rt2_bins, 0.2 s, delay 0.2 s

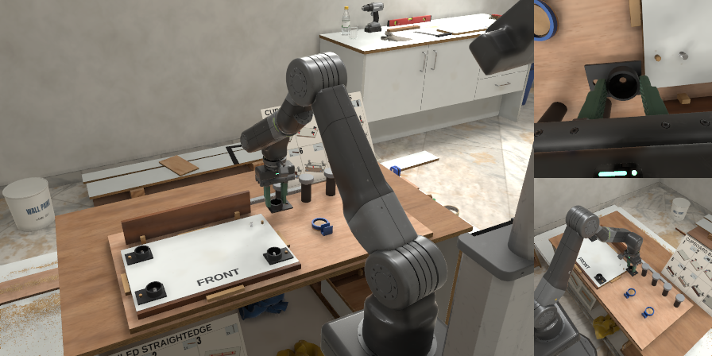R 634 25 917, 0 0 -100, 4 100 0, 41. Base. Camera -508 520 1671, 81 -33 -48, -40 -92 -3

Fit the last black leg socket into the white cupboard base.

0 124 151 126 128 129 132 181 128 128 128
